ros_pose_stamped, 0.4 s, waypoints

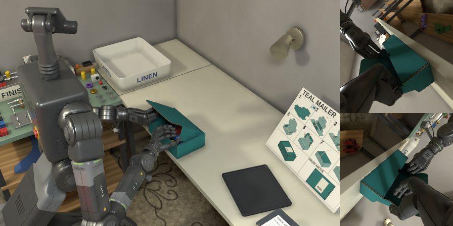R 422 -98 860, 100 -8 -2, 8 99 -7, 27, tips 15 26 124, 21 68 125, 4 68 125, -13 69 122, -28 71 110. L 443 97 855, 99 11 -2, -11 99 6, 0, tips 16 -32 124, 20 -44 123, 5 -45 124, -12 -53 121, -28 -49 110. Base. Camera -191 -1135 1894, 39 69 -60, 86 -51 -2
right_pose: {position: {x: 0.4222, y: -0.0976, z: 0.8597}, orientation: {x: 0.002, y: 0.714, z: -0.054, w: 0.698}}
right_gripper: {position: 0.0267}
right_thumb: {thumb_x: 0.0154, thumb_y: 0.0260, thumb_z: 0.1244}
right_index: {index_x: 0.0210, index_y: 0.0677, index_z: 0.1252}
right_middle: {middle_x: 0.0044, middle_y: 0.0677, middle_z: 0.1252}
right_ring: {ring_x: -0.0126, ring_y: 0.0686, ring_z: 0.1217}
right_little: {little_x: -0.0278, little_y: 0.0706, little_z: 0.1095}
left_pose: {position: {x: 0.4434, y: 0.0974, z: 0.8553}, orientation: {x: -0.019, y: 0.714, z: 0.061, w: 0.697}}
left_gripper: {position: 0.0000}
left_thumb: {thumb_x: 0.0159, thumb_y: -0.0317, thumb_z: 0.1236}
left_index: {index_x: 0.0202, index_y: -0.0442, index_z: 0.1235}
left_middle: {middle_x: 0.0052, middle_y: -0.0446, middle_z: 0.1244}
left_ring: {ring_x: -0.0121, ring_y: -0.0525, ring_z: 0.1207}
left_little: {little_x: -0.0278, little_y: -0.0490, little_z: 0.1096}
base: {forward: 0.0000, left: 0.0000, turn_left: 0.000}

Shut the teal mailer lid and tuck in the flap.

right_pose: {position: {x: 0.3763, y: -0.1071, z: 0.8794}, orientation: {x: 0.056, y: 0.734, z: 0.011, w: 0.677}}
right_gripper: {position: 0.0343}
right_thumb: {thumb_x: 0.0155, thumb_y: 0.0218, thumb_z: 0.1243}
right_index: {index_x: 0.0210, index_y: 0.0714, index_z: 0.1252}
right_middle: {middle_x: 0.0044, middle_y: 0.0711, middle_z: 0.1252}
right_ring: {ring_x: -0.0125, ring_y: 0.0719, ring_z: 0.1217}
right_little: {little_x: -0.0279, little_y: 0.0742, little_z: 0.1094}
left_pose: {position: {x: 0.4426, y: 0.0976, z: 0.8553}, orientation: {x: -0.019, y: 0.714, z: 0.061, w: 0.697}}
left_thumb: {thumb_x: 0.0188, thumb_y: -0.0527, thumb_z: 0.1156}
left_index: {index_x: 0.0186, index_y: -0.0304, index_z: 0.1164}
left_middle: {middle_x: 0.0051, middle_y: -0.0399, middle_z: 0.1216}
left_ring: {ring_x: -0.0121, ring_y: -0.0509, ring_z: 0.1207}
left_little: {little_x: -0.0279, little_y: -0.0490, little_z: 0.1097}
base: {forward: 0.0001, left: 0.0001, turn_left: 0.000}
